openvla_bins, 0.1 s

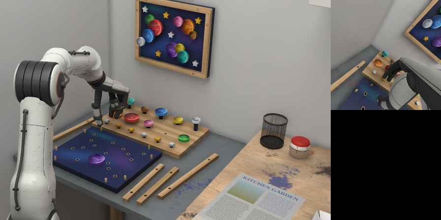R -215 26 1667, -4 90 43, 52 -35 78, 59, tips 21 26 176, 33 106 178, 9 107 178, -14 57 94, -31 55 85. Base. Camera 886, 3 -89 -46

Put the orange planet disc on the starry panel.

129 120 144 128 132 130 111 128 128 128 128 128 128 128 128 128 128 128 128 128 128 128 128 128 128
